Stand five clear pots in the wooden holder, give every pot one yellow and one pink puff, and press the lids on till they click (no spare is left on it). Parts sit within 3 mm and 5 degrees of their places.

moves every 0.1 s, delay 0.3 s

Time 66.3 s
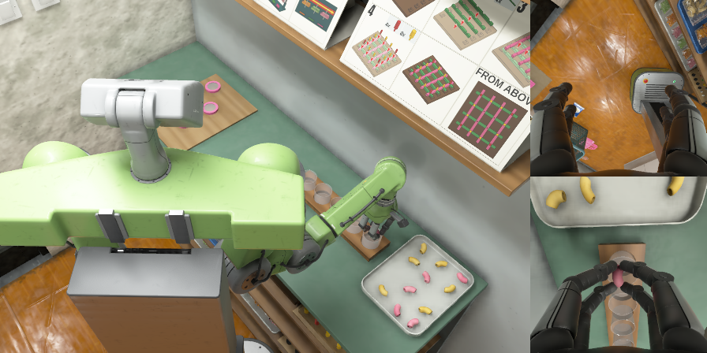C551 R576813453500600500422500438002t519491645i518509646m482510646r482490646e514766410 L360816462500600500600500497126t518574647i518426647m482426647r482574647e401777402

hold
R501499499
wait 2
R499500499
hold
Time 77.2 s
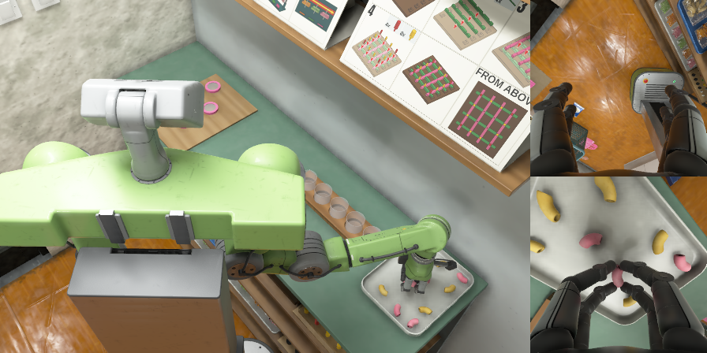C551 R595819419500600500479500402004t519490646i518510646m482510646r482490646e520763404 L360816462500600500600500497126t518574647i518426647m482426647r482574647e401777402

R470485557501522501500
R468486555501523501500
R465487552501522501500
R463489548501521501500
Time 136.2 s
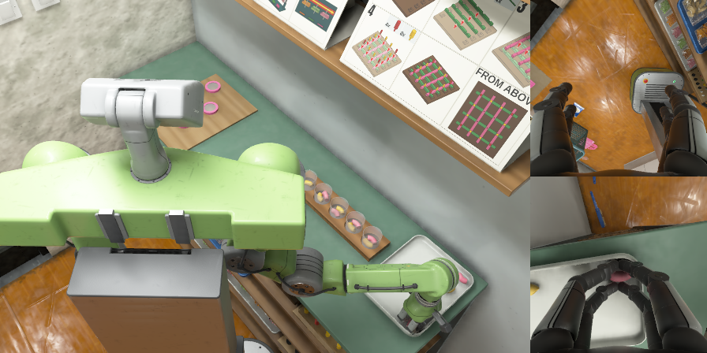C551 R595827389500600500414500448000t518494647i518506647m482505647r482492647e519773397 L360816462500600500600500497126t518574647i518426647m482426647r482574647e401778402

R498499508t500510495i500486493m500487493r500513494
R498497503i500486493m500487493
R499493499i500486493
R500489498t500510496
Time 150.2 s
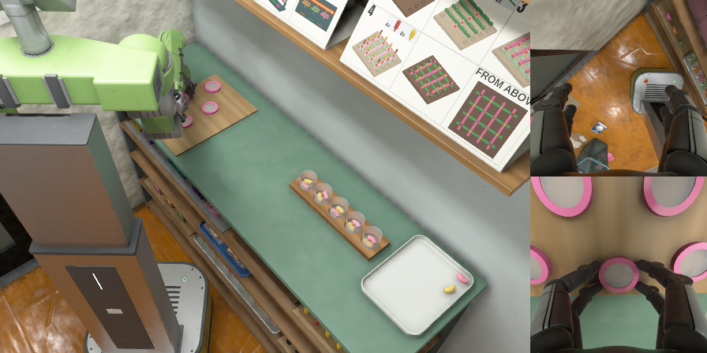C551 R417827612500600500422500438046t519470647i518532647m482531647r482469647e424769535 L288816545500600500600500497126t518574647i518426647m482426647r482574647e330778485

Rm500470489r500528490
Ri500470490m500471490
Rt499519494i500471490
hold
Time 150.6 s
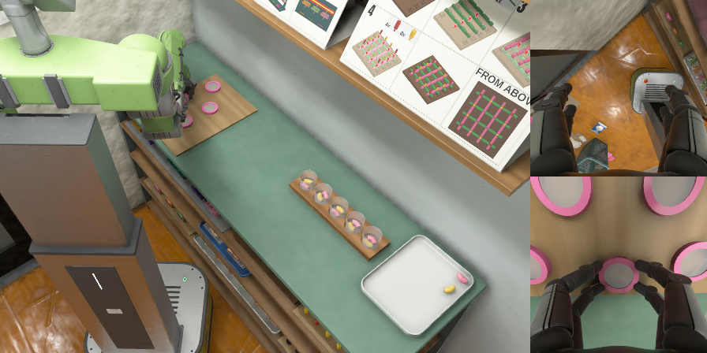C551 R417827612500600500422500438043t520471646i518530646m482529646r482471646e424769535 L288816545500600500600500497126t518574647i518426647m482426647r482574647e330778485

R502500497
R509494491
R519487484
R534483473
R547485463
R554488457
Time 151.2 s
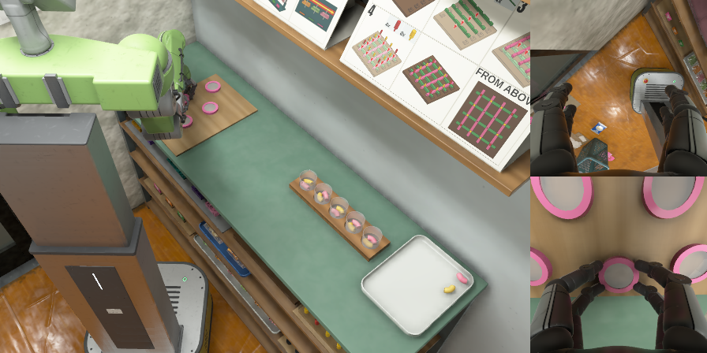C551 R419825610500600500422500438043t519471646i518530646m482529646r482471646e426770532 L288816545500600500600500497126t518574647i518426647m482426647r482574647e330778485

R555491456
R555492456
R555493456
R554493456
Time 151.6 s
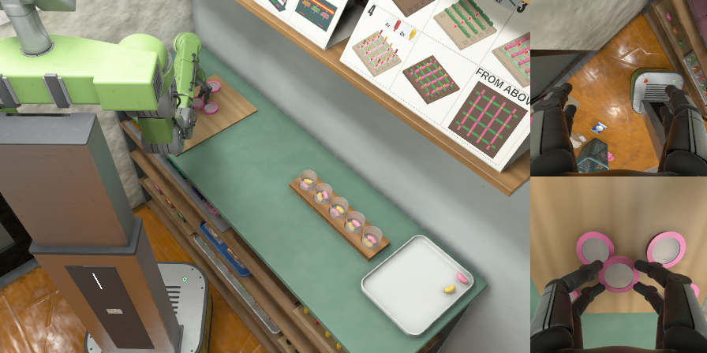C551 R439820595500600501422501438043t519471646i518530646m482529646r482471646e433775518 L288816545500600500600500497126t518574647i518426647m482426647r482574647e330778485

R554493455
R554493454
R554493453
R553493452
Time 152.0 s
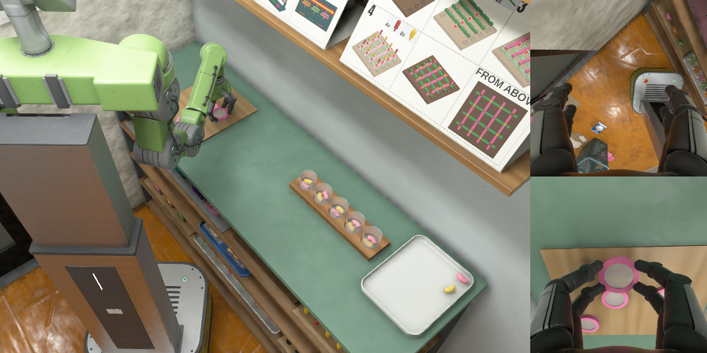C551 R461817577499600501422500438043t519471646i518530646m482529646r482471646e437775505 L288816545500600500600500497126t518574647i518426647m482426647r482574647e330778485

R552493452
R550493451
R549492450
R549492448
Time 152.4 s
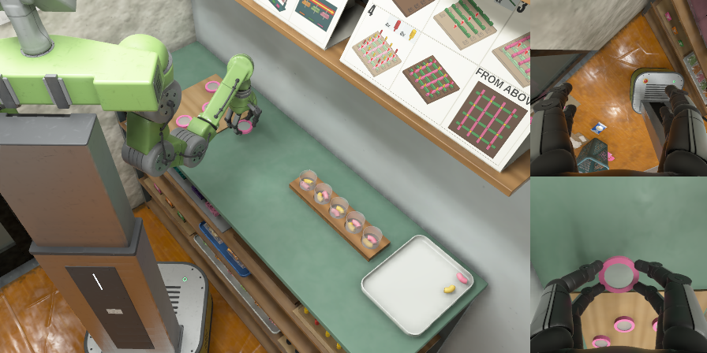C551 R484814557499600501422500438043t519471646i518530646m482529646r482471646e440773497 L289816545500600500600500497126t518574647i518426647m482426647r482574647e330778485

R549493448
R548493447
R547492447
R543492450
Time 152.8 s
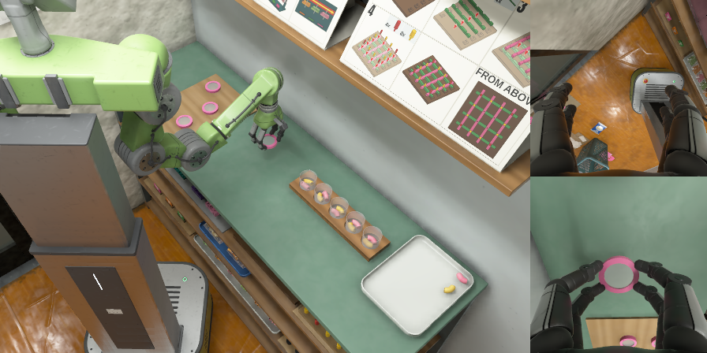C551 R504811537499600501422500438043t519471646i518530646m482529646r482471646e445769493 L289816545500600500600500497126t518574647i518426647m482426647r482574647e330778485

R537493455
R528495465
R520496475
R510498486
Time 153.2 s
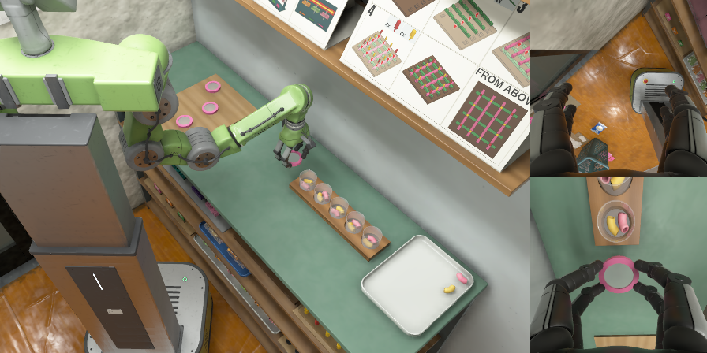C551 R523808516499600501422500438043t519471646i518530646m482529646r482471646e454766491 L289816545500600500600500497126t518574647i518426647m482426647r482574647e330778485

Ri501471490m501471490r501527491
Ri501471490m501471490r501527491
Ri501471490m501471490r501527491
Ri501471490m501471490r501527491
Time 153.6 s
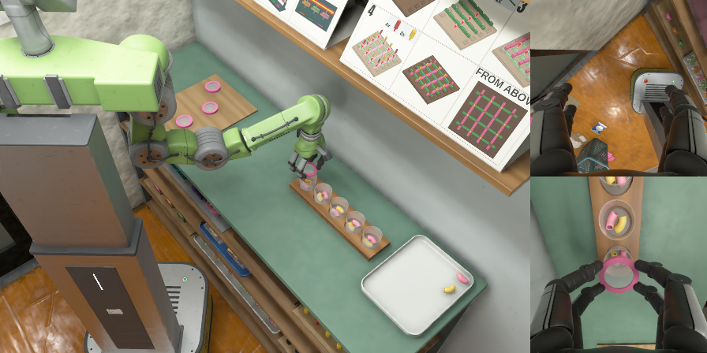C551 R530807507499600501422500437043t519471646i518530646m482529646r482471646e458764490 L289816545500600500600500497126t518574647i518426647m482426647r482574647e330778485

Ri501471490m501471490r501527491
R501499499i501471490m501471490r501527491
R502500497i501471490m501471490r501527491
R502501497i501471490m501471490r501527491
R502501497i502471490m502471490r502527491
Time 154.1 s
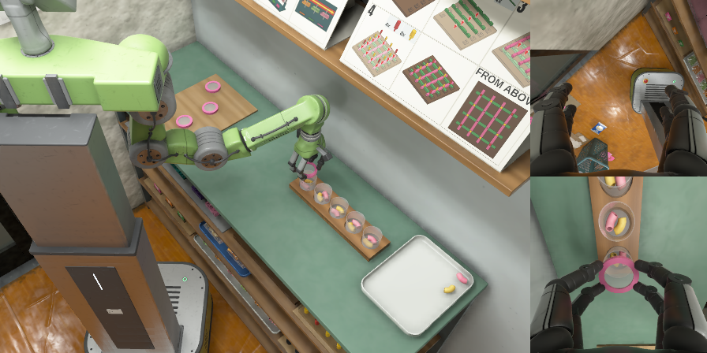C551 R530807507500600500422500437043t519471646i518530646m482529646r482471646e458764490 L289816545500600500600500497126t518574647i518426647m482426647r482574647e330778485

R502502497502500501500i502471490m502471490r502527491
R502506496505500504500i502471490m502471490r502527491
R501508496508500506500i502471490m502471490r502527491
R501509497509500507500i502471490m502471490r502527491
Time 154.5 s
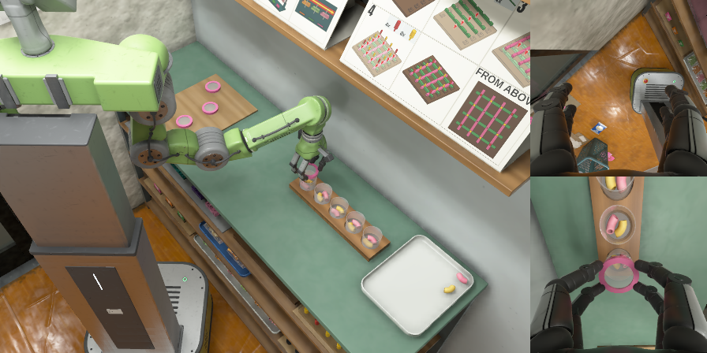C551 R531808506500600500422500438043t519471646i518530646m482529646r482471646e459764489 L289816545500600500600500497126t518574647i518426647m482426647r482574647e330778485

R501508498506500505500i502471490m502471490r502527491
R500507499i502471490m502471490r502527491
R499505499501500500500i502471490m502471490r502527491
R498503500i502471490m502471490r502527491
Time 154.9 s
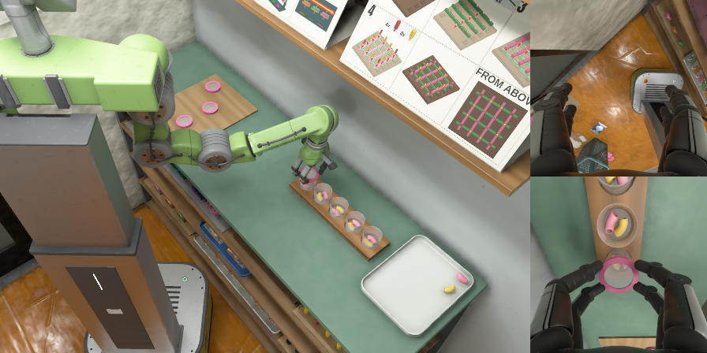C551 R532812506491599511422500438043t519471646i518530646m482529646r482471646e463764488 L289816545500600500600500497126t518574647i518426647m482426647r482574647e330778485

R497501501i502471490m502471490r502527491
R496501503i502471490m502471490r502527491
R497501503499500499500i502471490m502471490r502527491
R497500502497500497500i502471490m502471490r502527491
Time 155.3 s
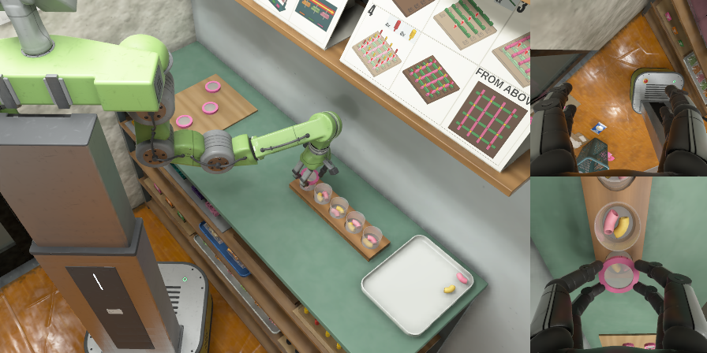C551 R532814506490599512422500437043t519471646i518530646m482529646r482471646e463765487 L289816545500600500600500497126t518574647i518426647m482426647r482574647e330778485

R497501502495500496500t498519494i502471490m502471490r502527491
R497502502493500495500i502471490m502471490r502527491
R498503501493500495500i502471490m502471490r502527491
R499503500495500495500t499519494i502471490m502471490r502527491
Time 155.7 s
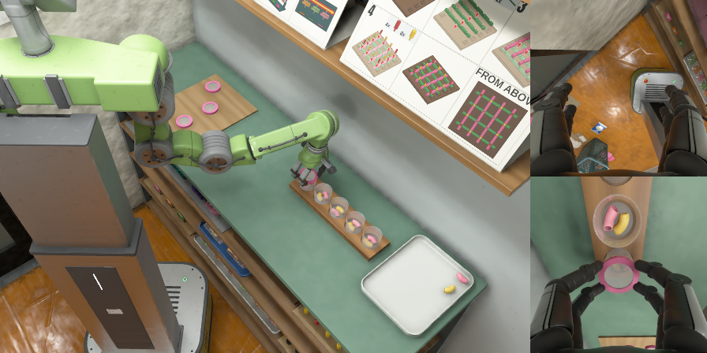C551 R531814507493599509422500437043t519471646i518530646m482529646r482471646e460767488 L289816545500600500600500497126t518574647i518426647m482426647r482574647e330778485

R500504499497500497500i502471490m502471490r502527491
R500506499i502471490m502471490r502527491
R500508498i502471490m502471490r502527491
R500511498i502471490m502471490r502527491
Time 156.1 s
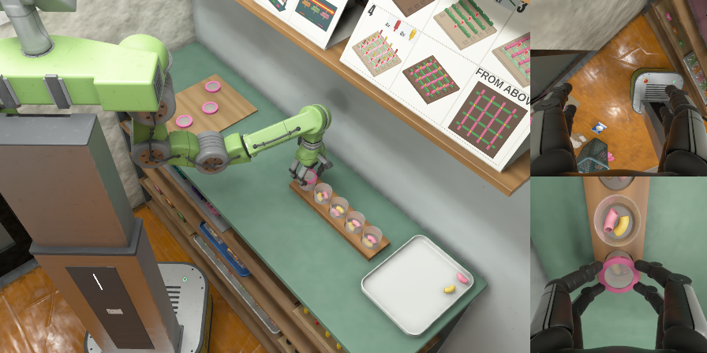C551 R530815507500600501422500438043t519471646i518530646m482530646r482471646e457769489 L289816545500600500600500497126t518574647i518426647m482426647r482574647e330778485

R500511499i502471490m502471490r502527491
Rt500519494r500528490
hold
hold
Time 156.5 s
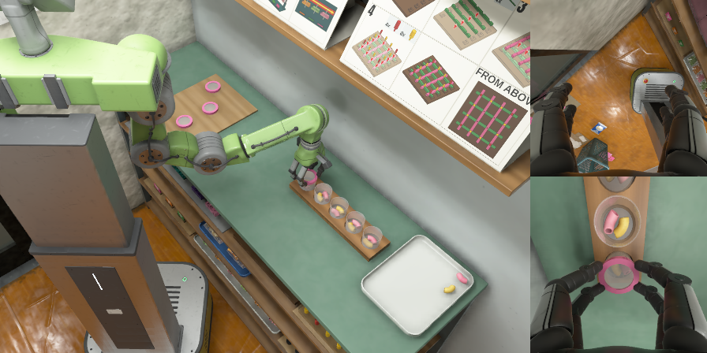C551 R531816507501600500422501437042t519471646i518530646m482530646r482471646e457769489 L288816545500600500600500497126t518574647i518426647m482426647r482574647e330778485

hold
R500505498
R501500498t499514496i500478494m500478494r500522494
R501500498t500505499i500492499m500492499r500508499
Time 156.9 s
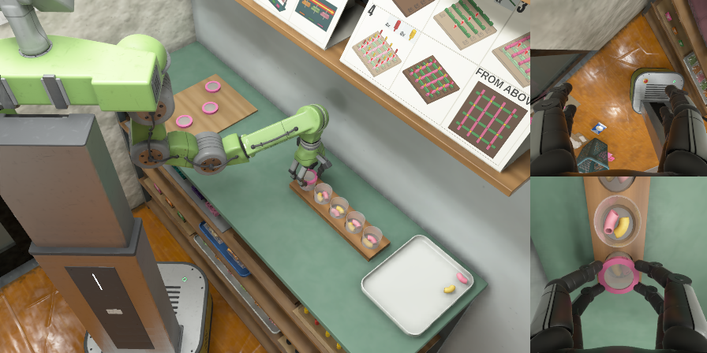C551 R531816507501600500422501437042t519471646i518530646m482529646r482471646e457769489 L288816545500600500600500497126t518574647i518426647m482426647r482574647e330778485

Rt500499500i500501500m500501500r500500501
Rt500499500i500501500m500501500r500499500
Rt500498500i500501500m500501500r500499500
Rt500498500i500502500m500501500r500498500
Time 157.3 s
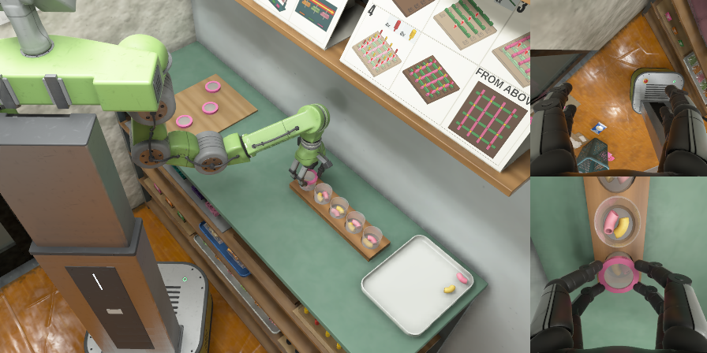C551 R531816507500600500422500438044t519471646i518530646m482530646r482470646e458769489 L289816545500600500600500497126t518574647i518426647m482426647r482574647e330778485

Rt500497500i500503500m500503500r500497500
Rt500497500i500503500m500503500
Rt500498500r500498499
Ri500501500r500499500
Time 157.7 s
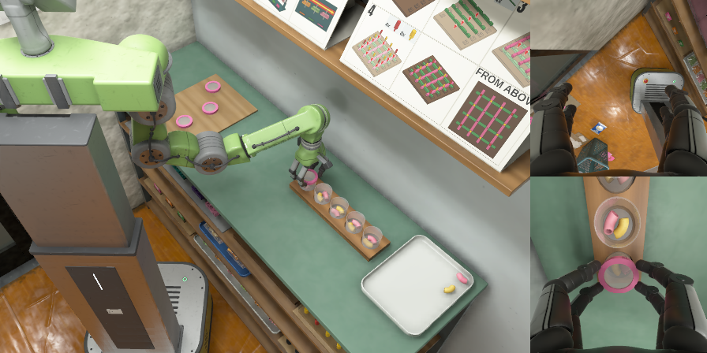C551 R531816507500600500422500438049t519468646i518533646m482532646r482468646e458769489 L289816545500600500600500497126t518574647i518426647m482426647r482574647e330778485

R499497500t499497500i500502500m500503500r500497500
R498488502i500502500
R495481505r500497500
R485483516
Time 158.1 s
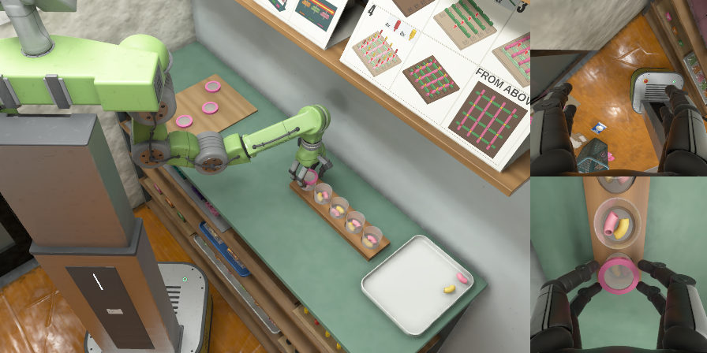C551 R531816507500600500422500438054t519465646i518535646m482535646r482465646e458769489 L289816545500600500600500497126t518574647i518426647m482426647r482574647e330778485

R474491528
R464498541
R457502549
R453504551
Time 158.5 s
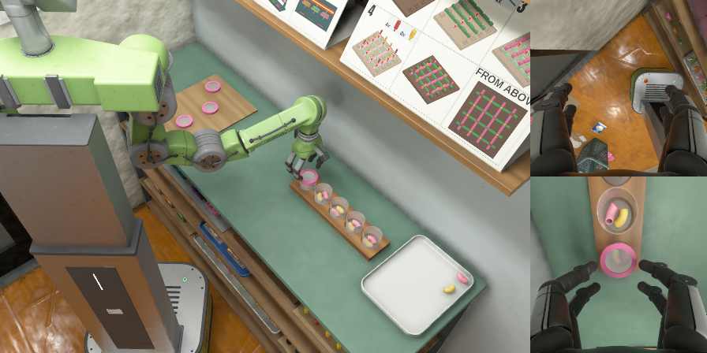C551 R525810513500600500422500437058t518463646i518536646m482537646r482463646e454767491 L289816545500600500600500497126t518574647i518426647m482426647r482574647e330778485

R452504551
R451504549
R449504547
R447504545
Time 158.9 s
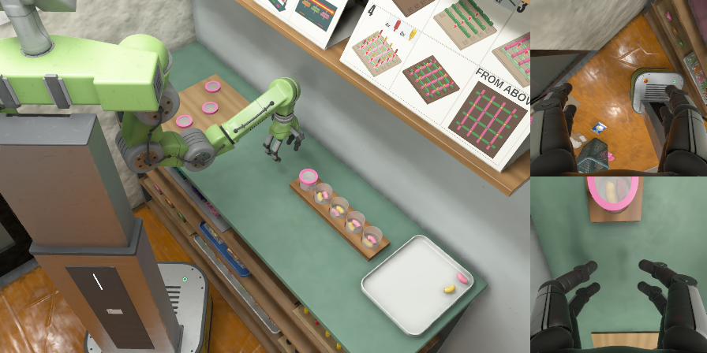C551 R507811535501600500422500438058t518463646i518536646m482537646r482463646e445770494 L289816545500600500600500497126t518574647i518426647m482426647r482574647e330778485

R445504543
R443504541
R442504538
R440504535
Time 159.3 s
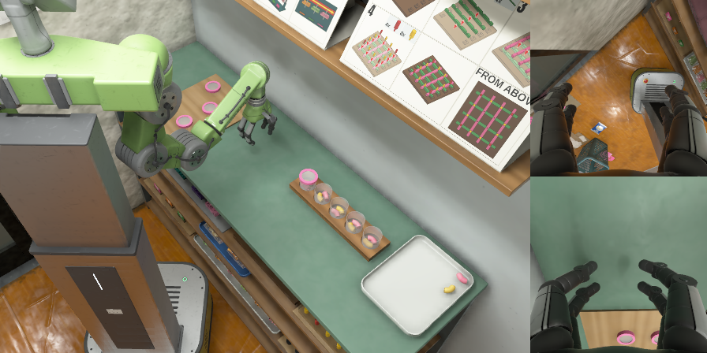C551 R485813554501600499422500438058t518463646i518536646m482537646r482463646e439772496 L289816545500600500600500497126t518574647i518426647m482426647r482574647e330778485

R439503533
R437503530
R436503528
R435504525
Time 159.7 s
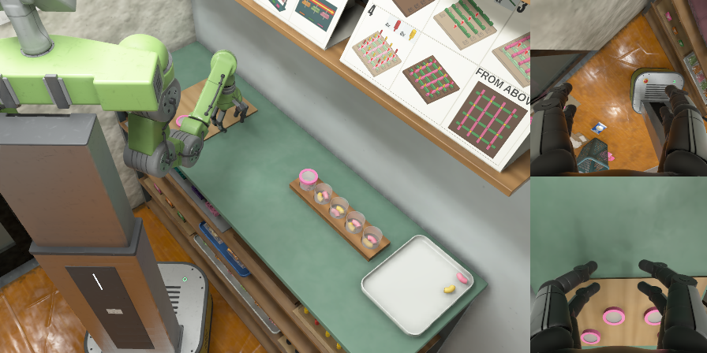C551 R460815570501600500422500438058t518463646i518536646m482537646r482463646e435775500 L288816545500600500600500497126t518574647i518426647m482426647r482574647e330778485

R434504523
R434503522
R435503521
R438503520
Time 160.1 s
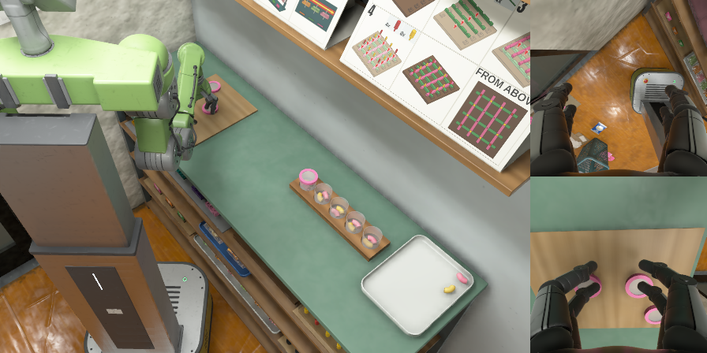C551 R432816581501600500422501438058t518463646i518536646m482537646r482463646e429776507 L288816545500600500600500497126t518574647i518426647m482426647r482574647e330778485

R444502517
R457501513
R471501509
R486500504
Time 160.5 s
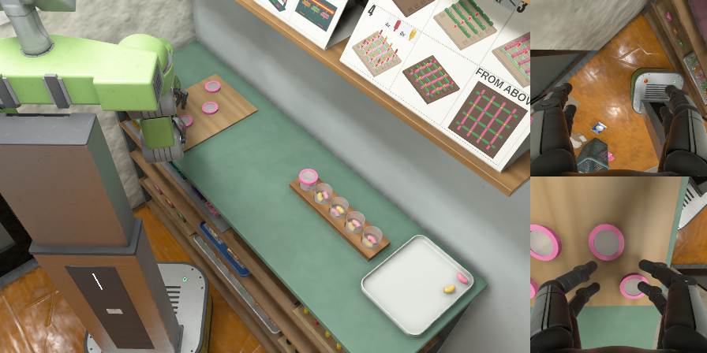C551 R407818589501600500422501438058t518463646i518536646m482537646r482463646e421776517 L288816545500600500600500497126t518574647i518426647m482426647r482574647e330778485

R496499501
hold
hold
hold
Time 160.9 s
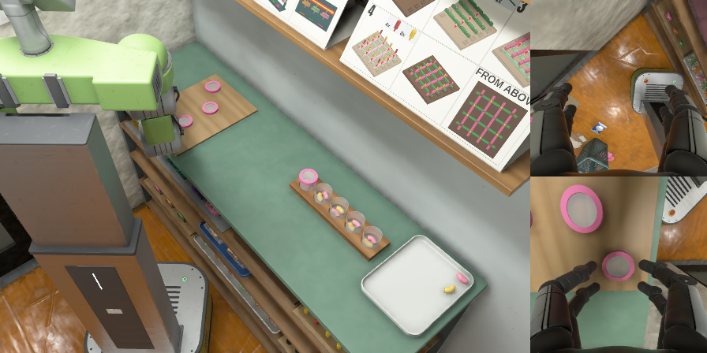C551 R398818592500600500422500437058t518463646i518536646m482537646r482463646e418775520 L288816545500600500600500497126t518574647i518426647m482426647r482574647e330778485

hold
R501509499
R501518499
R501520499
R500516499t500502500i500498500m500497500r500503500
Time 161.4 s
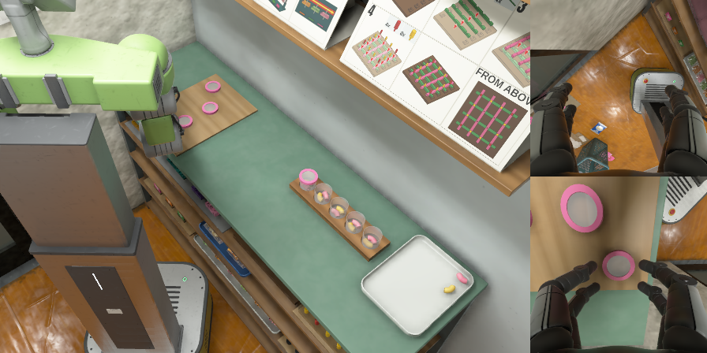C551 R399818592500600500422500437058t518463646i518536646m482537646r482463646e418776520 L288816545500600500600500497126t518574647i518426647m482426647r482574647e330778485

R500510499t500508500i500492500m500492500r500508500
R500505499t500512500i500488500m500488500r500512500
Rt500511500i500489500m500488500r500512500
Rt500502499i500495499m500494499r500505499
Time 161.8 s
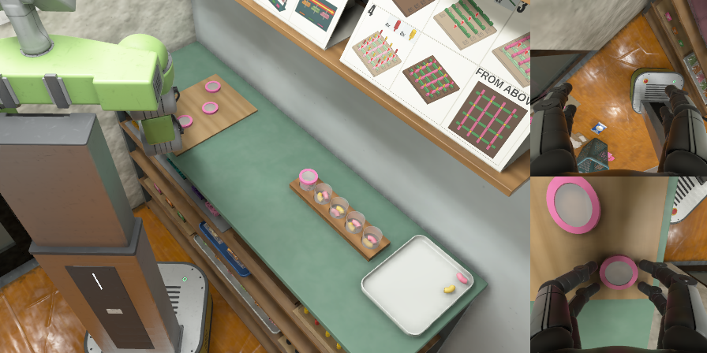C551 R399826592500600500422500438056t518464646i518536646m482536646r482464646e419778519 L288816545500600500600500497126t518574647i518426647m482426647r482574647e330778485

Rt500510497i500483496m500483496r500516496
R502502499t500518493i500473490m500472490r500527490
Rt500520494i500471490m500471490r500529490
hold
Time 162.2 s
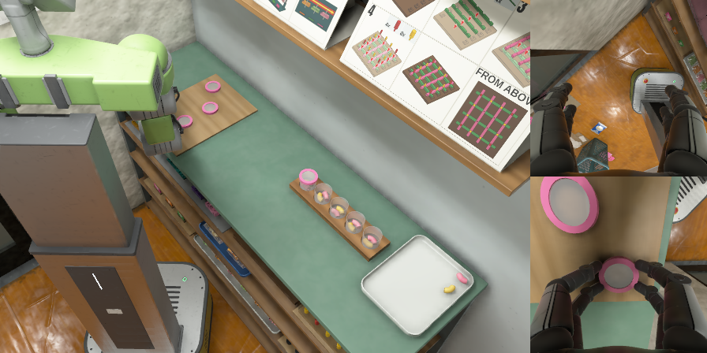C551 R398827592500600500422500437045t519469646i518530646m482530646r482469647e419778519 L288816545500600500600500497126t518574647i518426647m482426647r482574647e330778485

hold
R509491496
R520482493
R538479488
R554483483
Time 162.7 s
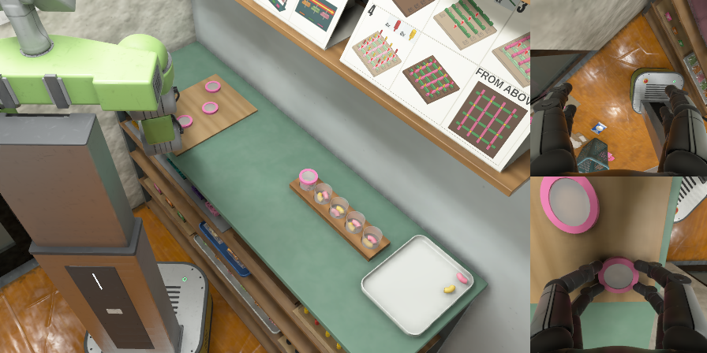C551 R399827592500600500422500437042t519471646i518529646m482529646r482470646e419778518 L288816545500600500600500497126t518574647i518426647m482426647r482574647e330778485

R563487480
R566491480
R567494480
R567495480
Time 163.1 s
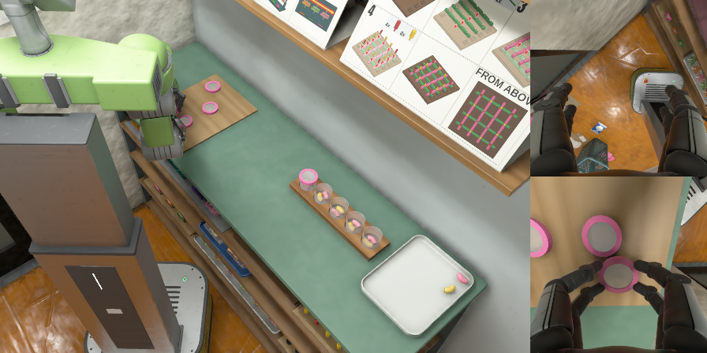C551 R416819587500600501422500438042t519471646i518529646m482529646r482470646e426778511 L288816545500600500600500497126t518574647i518426647m482426647r482574647e330778485

R566495478
R565495475
R564494471
R563494469
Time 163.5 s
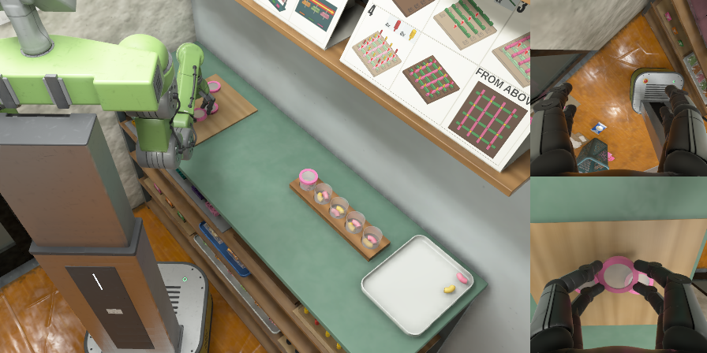C551 R444817579499600501422500437042t519471646i518529646m482529646r482470646e433777505 L288816545500600500600500497126t518574647i518426647m482426647r482574647e330778485

R561495466
R559495463
R557494460
R556494458
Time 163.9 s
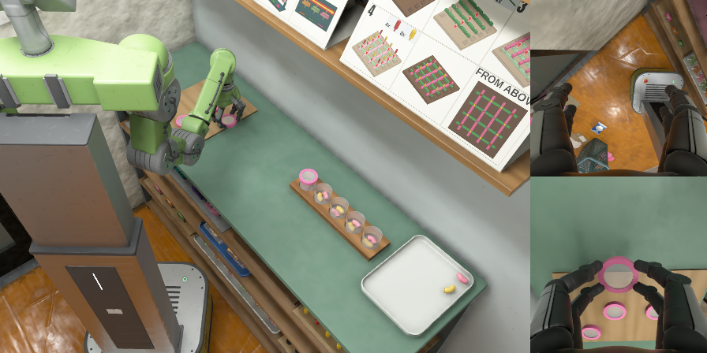C551 R470814567499600501422500438042t519471646i518529646m482529646r482470646e438775500 L288816545500600500600500497126t518574647i518426647m482426647r482574647e330778485

R554495455
R551495452
R548494449
R546494447
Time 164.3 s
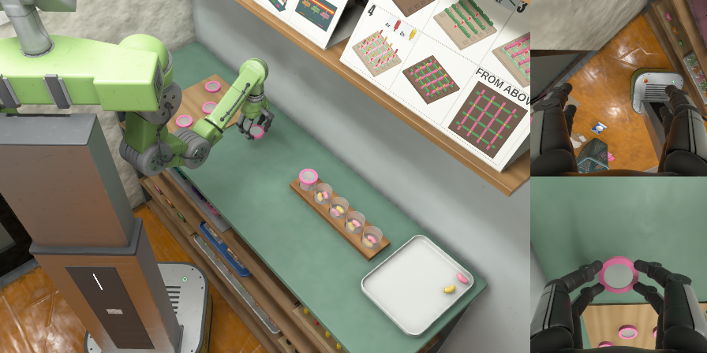C551 R494812550499600501422500437042t519471646i518529646m482529646r482470646e444772497 L289816545500600500600500497126t518574647i518426647m482426647r482574647e330778485

R544494446
R543494445
R542495444
R542495444
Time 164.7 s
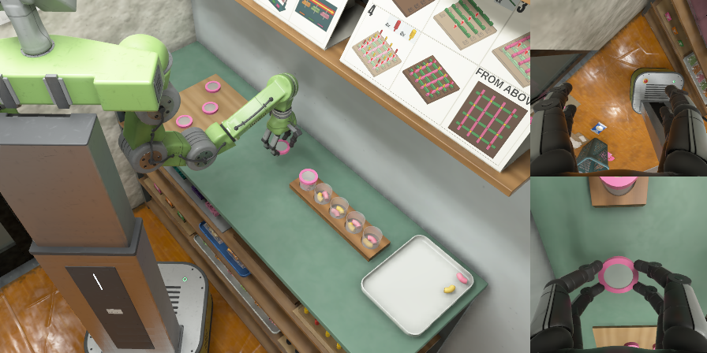C551 R514810529499600501422500438042t519471646i518529646m482529646r482470646e451769493 L289816545500600500600500497126t518574647i518426647m482426647r482574647e330778485

R538495448
R534495453
R526495464
R517496475i501473491m501473491r501528491
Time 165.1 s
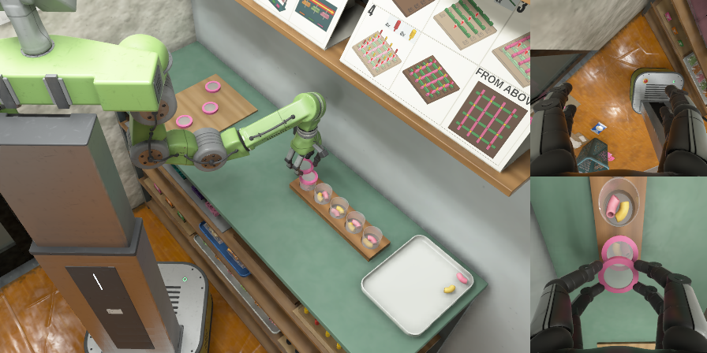C551 R532809507499600501422500438042t519471646i518529646m482529646r482470646e461765489 L289816545500600500600500497126t518574647i518426647m482426647r482574647e330778485

R509498487i501473491m501473491r501528491
R502499495i501473491m501473491r501528491
Ri501472491m501473491r501528491
Ri501472491m501473491r501528491
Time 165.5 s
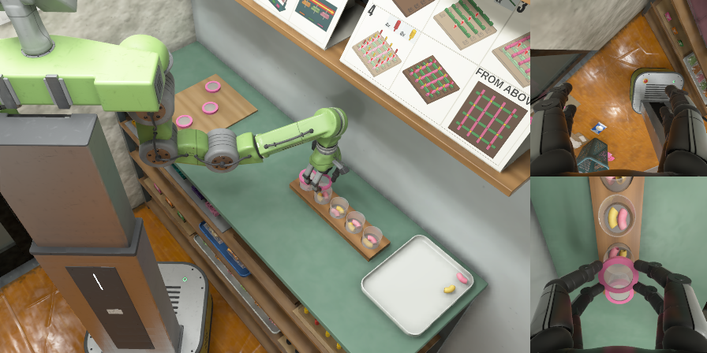C551 R542807493499600501422500438042t519471646i518529646m482529646r482470646e468763486 L289816545500600500600500497126t518574647i518426647m482426647r482574647e330778485

Ri501472491m501473491r501528491
Ri501473491m501473491r501528491
R501502498502500501500i502473491m502473491r502528491
R503507496505500504500i502473491m502473491r502528491
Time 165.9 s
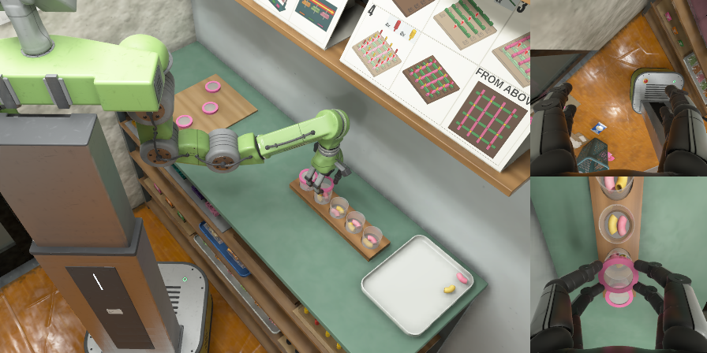C551 R542807493500600500422500438042t519471646i518529646m482529646r482470646e467763486 L289816545500600500600500497126t518574647i518426647m482426647r482574647e330778485

R503510494508500506500i502472491m502473491r502528491
R502510495508500507500i502472491m502473491r502528491
R501508497506500505500i502472491m502473491r502528491
R500506499i502473491m502473491r502528491
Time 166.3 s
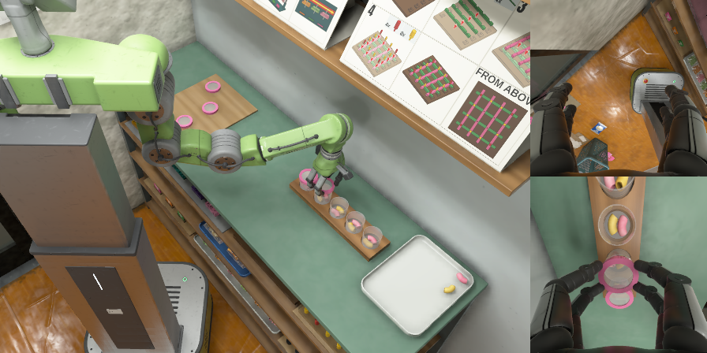C551 R543810492495600507422500437042t519471646i518529646m482529646r482470646e471762484 L289816545500600500600500497126t518574647i518426647m482426647r482574647e330778485

R498505500i502473491m502473491r502528491
R498503501i502472491m502473491r502528491
R497502502i502472491m502473491r502528491
R497500503i502472491m502473491r502528491
